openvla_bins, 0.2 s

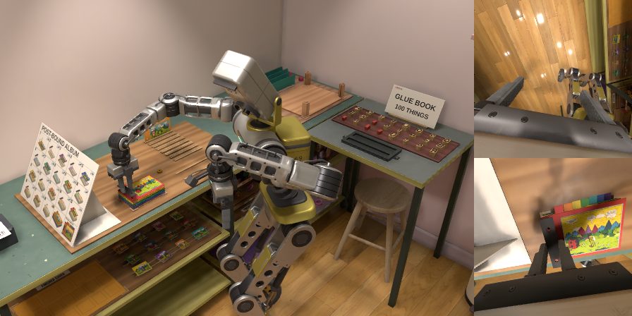R -434 117 1873, 1 85 53, 71 -38 59, 22. L -45 152 1358, 1 84 54, -25 -52 82, 110. Base. Camera 1185, -1 -84 -54

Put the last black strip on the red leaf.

128 130 129 130 129 129 38 128 128 128 128 128 128 255 128 128 128
